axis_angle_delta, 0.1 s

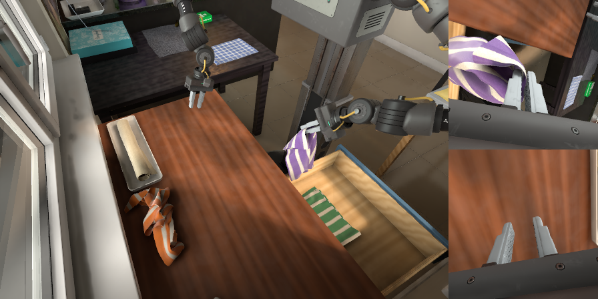R 466 -202 912, 38 12 -92, 93 -3 38, 29. L 232 209 994, 24 -63 -73, -4 -76 65, 7. Camera 783 602 1606, -32 -57 -76, -86 51 -1

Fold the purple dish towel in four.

right position: 0.0 0.0 0.0; gripper: 3.0
left gripper: 0.4
